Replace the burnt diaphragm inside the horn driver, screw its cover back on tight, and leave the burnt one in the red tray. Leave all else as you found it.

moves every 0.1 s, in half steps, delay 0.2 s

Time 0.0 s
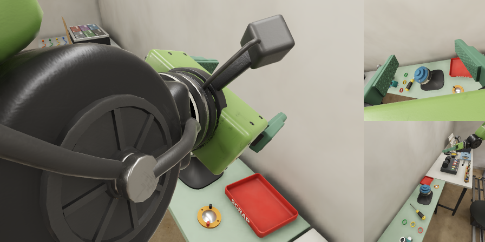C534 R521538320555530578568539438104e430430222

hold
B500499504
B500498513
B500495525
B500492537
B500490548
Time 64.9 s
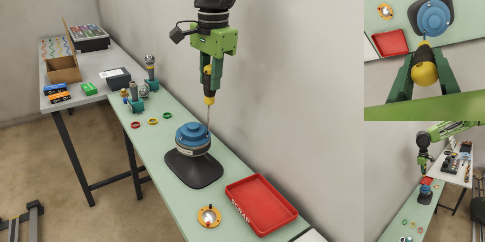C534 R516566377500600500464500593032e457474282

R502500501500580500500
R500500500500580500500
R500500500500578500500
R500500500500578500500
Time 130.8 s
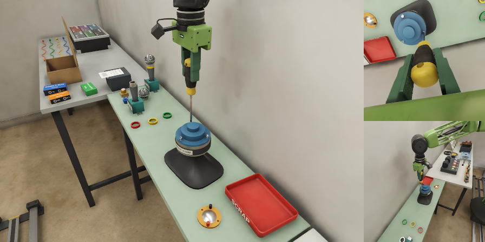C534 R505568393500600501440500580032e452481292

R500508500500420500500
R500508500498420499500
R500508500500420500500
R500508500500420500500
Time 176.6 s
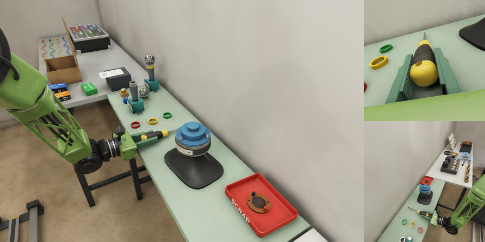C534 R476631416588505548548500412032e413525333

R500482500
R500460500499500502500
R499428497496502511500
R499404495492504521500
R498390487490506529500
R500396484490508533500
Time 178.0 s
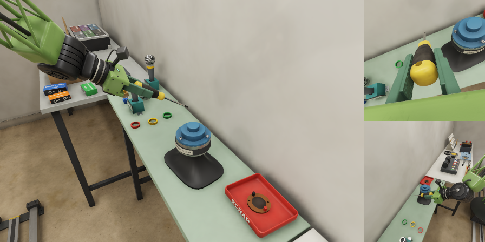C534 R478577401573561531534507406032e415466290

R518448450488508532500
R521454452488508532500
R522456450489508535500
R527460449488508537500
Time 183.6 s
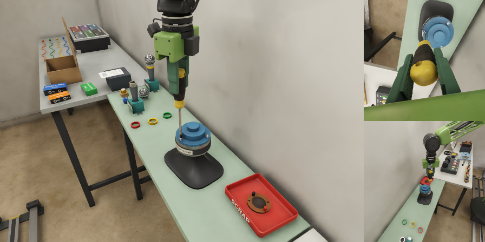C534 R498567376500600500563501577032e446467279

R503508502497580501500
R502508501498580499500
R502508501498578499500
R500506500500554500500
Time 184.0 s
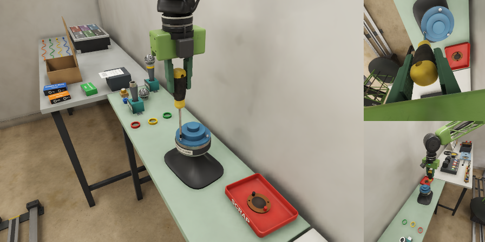C534 R498567376499600500596501528032e447467279

R501506498500522500500
hold
hold
R502496501
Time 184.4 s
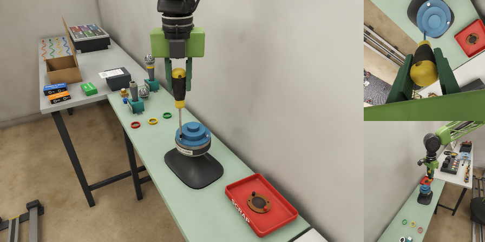C534 R498567376500600501600500496032e446466279

R500488500498494499500
R500488500498466499500
R498494499500438500500
R500500500500424500500
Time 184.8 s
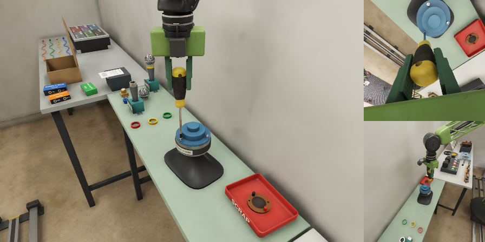C534 R498566376500600500600500502032e446466279

R500498500500422500500
R500500500500422500500
R500500500500422500500
R498500499499422502500
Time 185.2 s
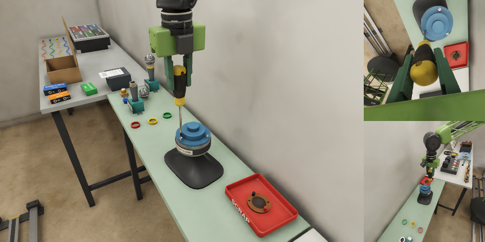C534 R498565376500600500583500556032e446466279

R498500499499422502500
R500500500502422501500
R501498498502422501500
R501498498500422500500
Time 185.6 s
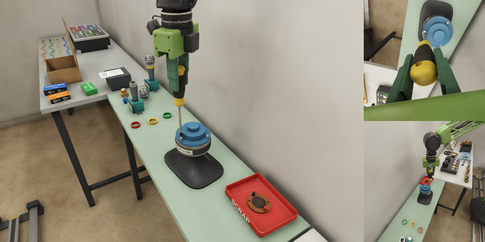C534 R498566376500600500537501593032e446466279

R500500500500420500500
R498500499500420500500
R501500498500422500500
R500500500500422500500
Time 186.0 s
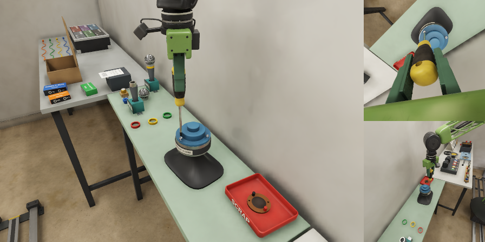C534 R498565376500600500477500597032e446466279

R500500500500422500500
R500500500500422500500
R501500498500422500500
R501500498500422500500
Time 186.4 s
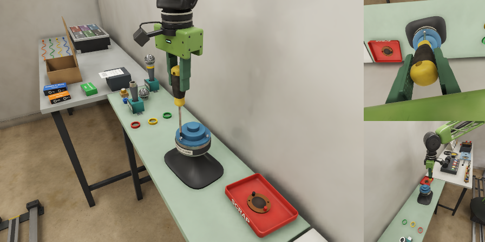C534 R498566375500600500426500567032e446466279

R500498500500422500500
R502500501500420500500
R502500501500420500500
R500500500500422500500
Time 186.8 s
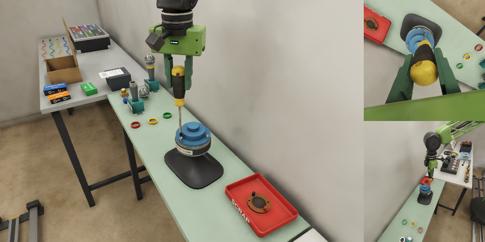C534 R498565375500600500401500514032e446466279

R500498500500422500500
R500500500500422500500
R500500500500422500500
R500500500500422500500
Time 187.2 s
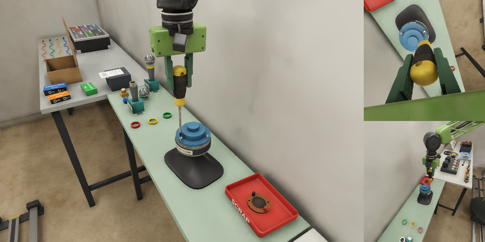C534 R498565375500600500411500455032e446466279

R502498501500422500500
R502500501500422500500
R500500500500422500500
R500500500500424500500
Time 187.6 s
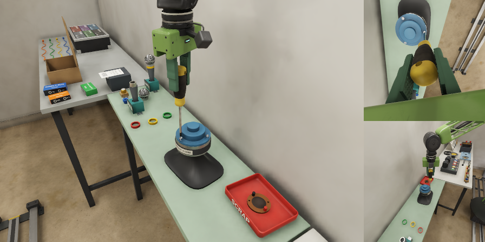C534 R498565375500600500452500412032e446466279

R500508500500448500500
R500518500
R500514500500524500500
R500506500500560500500
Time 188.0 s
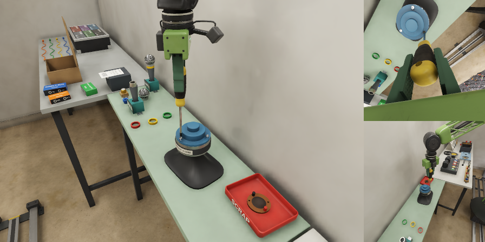C534 R498567375500600500496500400033e446467279

R500506500499576502500
R500506500499580502500
R500506500500580500500
R498506499500580500500
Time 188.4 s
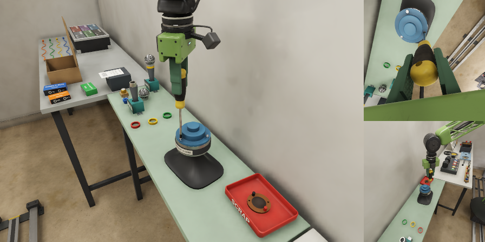C534 R498567375500600500454500411032e447467279

R500506500500580500500
R500506500499582502500
R499506502499582502500
R499506502500580500500
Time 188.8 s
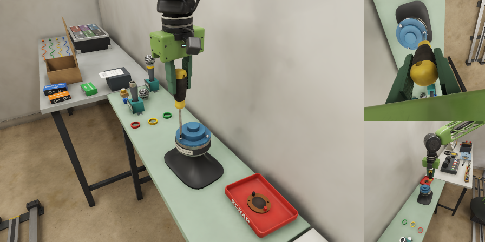C534 R498567375500600500412500453032e447466279

R499506502500580500500
R500506500500580500500
R500506500500582500500
R499506502500582500500
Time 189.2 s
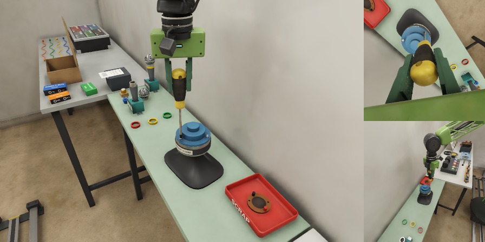C534 R498567375500600500401500511032e446466279

R499506502500580500500
R499506502500580500500
R500506500500582500500
R501506503500582500500
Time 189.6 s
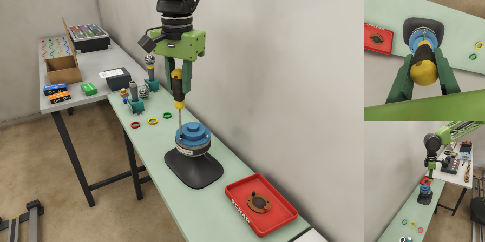C534 R498567375500600500425500566032e446466279

R501506503500580500500
R501506503500580500500
R500506500500580500500
R502506501500580500500
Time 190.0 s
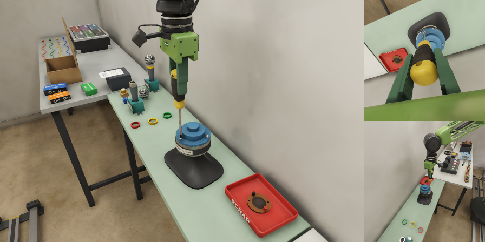C534 R498567375500600500475500597032e446467279

R502506501500582500500
R502506501498582499500
R500506500498580499500
R502506501500580500500
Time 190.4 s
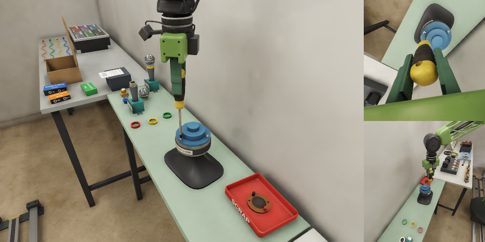C534 R498567376500600500535500594032e446467279

R502506501500582500500
R502506501498582499500
R500506500498580499500
R500506500498580499500
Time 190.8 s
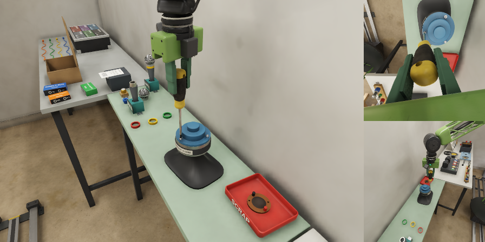C534 R498567376499600500582500557032e446467279

R502506501500580500500
R502506501500560500500
R502506501500528500500
R500506500
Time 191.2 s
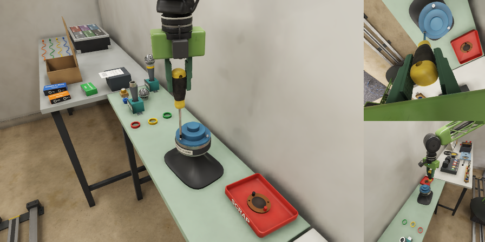C534 R498567376500600500600500503032e446467279

hold
hold
R502500501
R502490501
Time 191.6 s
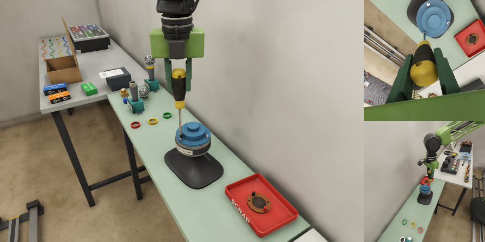C534 R498567376500600501600500497032e446466279

R500486500500480500500
R500490500500448500500
R500498500500428500500
R500502500500422500500
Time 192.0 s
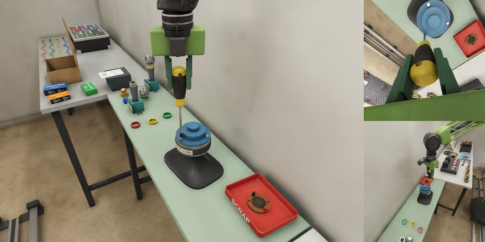C534 R498566376500600500600500509032e446466279

R498500499500422500500
R498500499500422500500
R500500500500422500500
R500498500500422500500
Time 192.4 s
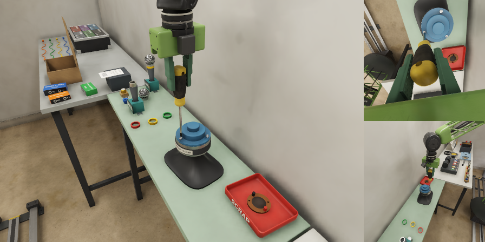C534 R498566376500600500578500563032e446466279

R500500500500422500500
R498500499500420500500
R498500499500420500500
R500500500500422500500
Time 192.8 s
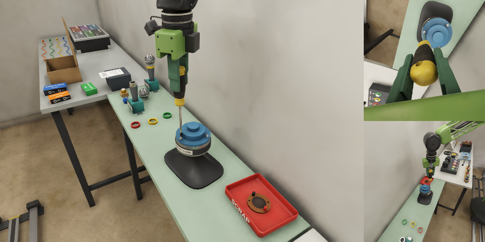C534 R498566376500600500528500596032e446466279

R501498498500422500500
R501500498500422500500
R500500500500422500500
R500500500500422500500
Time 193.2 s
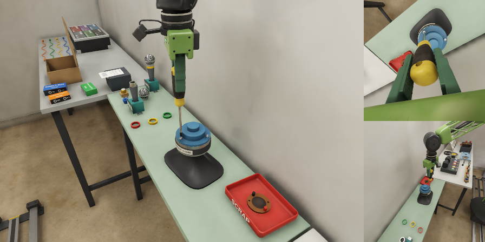C534 R498566375500600500469500595032e446466279

R500498500500422500500
R501498498500422500500
R501500498500422500500
R500500500500420500500
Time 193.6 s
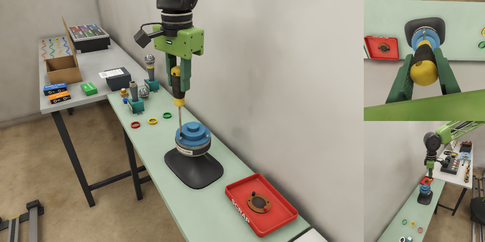C534 R498566375500600500420500561032e446466279

R500500500500420500500
R500500500500422500500
R501500498500422500500
R500498500500422500500
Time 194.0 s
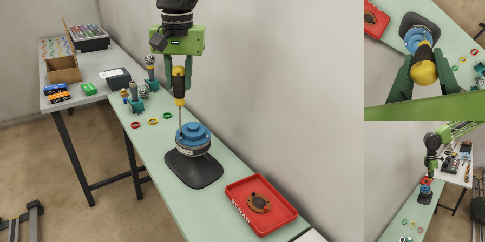C534 R498566375500600500400500504032e446466279

R502500501500422500500
R502500501500422500500
R500500500500422500500
R500500500500422500500
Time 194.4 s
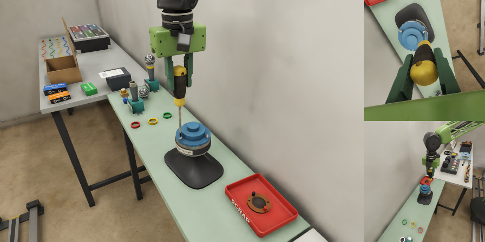C534 R498566375500600500415500447032e446466279

R500500500500420500500
R500500500500420500500
R500498500500422500500
R502504501500438500500
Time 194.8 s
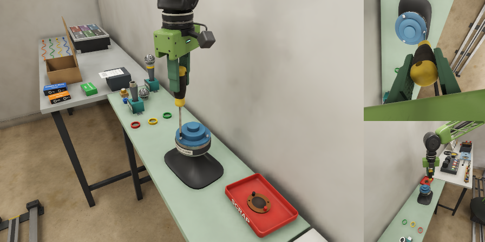C534 R498566375500600500461500408032e446466279

R500514500500468500500
R500518500500506500500
R500510500500546500500
R500506500500572500500
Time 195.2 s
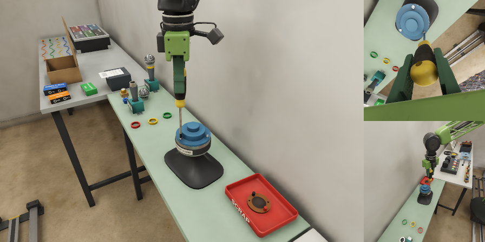C534 R498567375500600500495500400033e447467279

R500506500500580500500
R500506500500580500500
R500506500500580500500
R500506500500582500500
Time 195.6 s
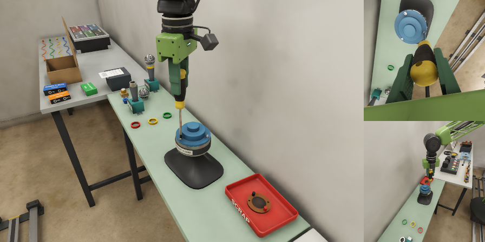C534 R498568375500600500446500416032e447466279

R499506502500582500500
R499506502500580500500
R500506500500580500500
R500506500500582500500
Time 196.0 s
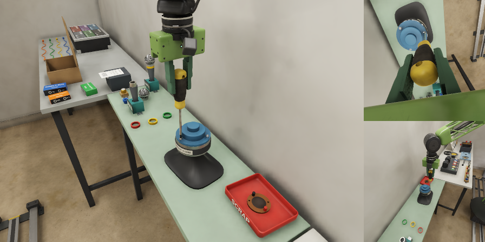C534 R498568375500600500408500461032e446466279

R502506501500582500500
R499506502500580500500
R499506502500580500500
R499506502500580500500
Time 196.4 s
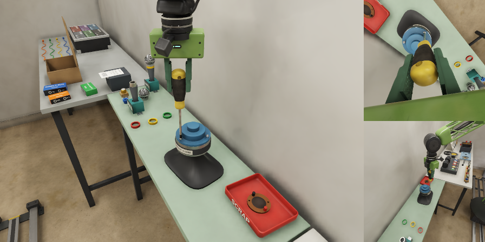C534 R498568375500600500402500521032e446466279

R502506501500580500500
R502506501500582500500
R502506501500582500500
R501506503500580500500
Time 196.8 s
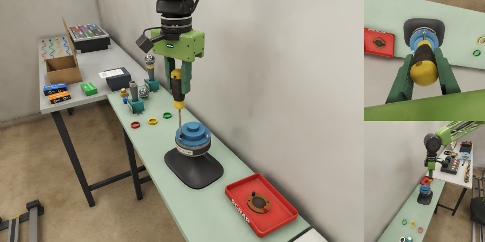C534 R498568375500600500431500572032e446466279

R501506503498580499500
R501506503498582499500
R500506500500582500500
R501506498500580500500
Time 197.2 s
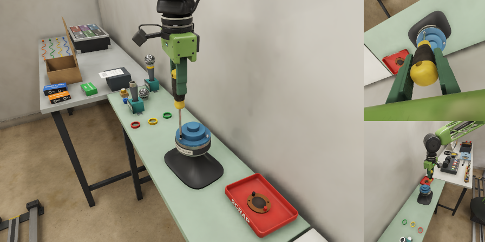C534 R498568376500600500484500599032e446467280

R502506501500580500500
R502506501498582499500
R502506501498582499500
R502506501500580500500
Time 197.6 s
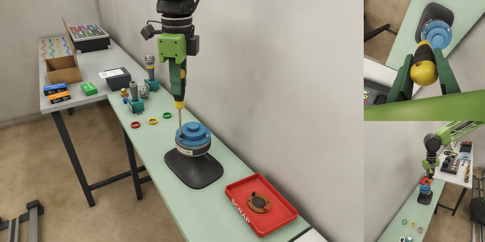C534 R498568376500600500543500590032e446467279

R502506501500580500500
R500506500500580500500
R500506500498580499500
R502506501500582500500
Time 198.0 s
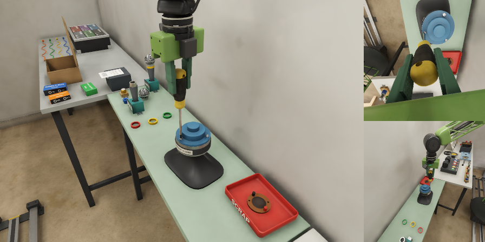C534 R498568376500600500587500550032e446467279

R502506501499572502500
R502506501499540502500
R500506500500514500500
hold
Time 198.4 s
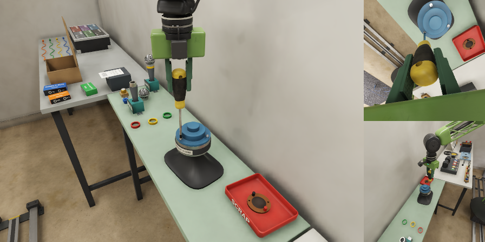C534 R498568376500600500600500499032e447467279

hold
R502496501
R500488500500496500500
R500488500500466500500
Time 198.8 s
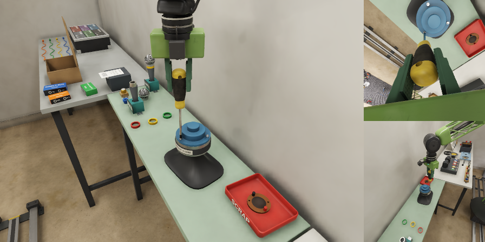C534 R498568376500600500600500496032e447467279

R500494500500436500500
R500500500500424500500
R498500499500422500500
R497498501500422500500
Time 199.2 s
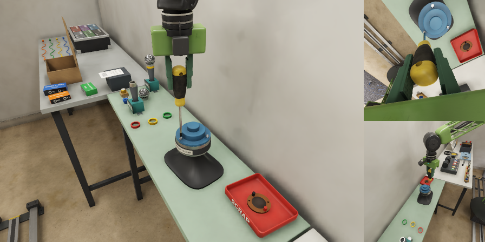C534 R498566376500600500596500529032e446466279

R499500502500422500500
R500500500500422500500
R501500498500422500500
R499500497500422500500
